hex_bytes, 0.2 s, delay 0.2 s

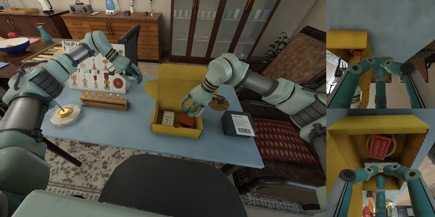R 120 428 375, -33 94 5, -61 -17 -78, 13, tips 0 -14 146, 12 7 145, -13 8 146. L -129 373 543, 64 77 -6, -29 32 90, 0, tips 0 7 146, 6 -4 147, -7 -4 147. Base. Head 9 47. Camera 544, 0 74 67, 100 0 0

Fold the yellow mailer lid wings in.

83D7D88D9800800800E488008008008008008008008008007B980C86A800800800FFF800800800800800800800800800800800800800800
